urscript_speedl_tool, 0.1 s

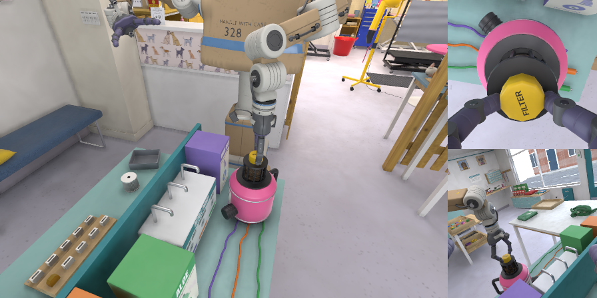R -271 139 791, 56 7 -82, -79 35 -51, 126, tips 0 -74 146, 0 74 147. L 107 416 531, 1 100 0, 7 0 100, 33, tips 0 25 145, 0 -25 146. Camera 657, 1 60 80, 100 -2 0

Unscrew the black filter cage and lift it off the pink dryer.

speedl(in_tool([0.000, -0.001, 0.004, 0.00, 0.00, 0.00]), a=5) # right
rq_move(0) # right
set_thumb([0.000, 0.000, 0.000]) # right
set_index([0.000, 0.000, 0.000]) # right
speedl(in_tool([0.023, 0.000, -0.010, -0.05, 0.06, 0.10]), a=5) # left
rq_move(208) # left
set_thumb([0.000, 0.150, 0.040]) # left
set_index([0.000, -0.210, 0.080]) # left
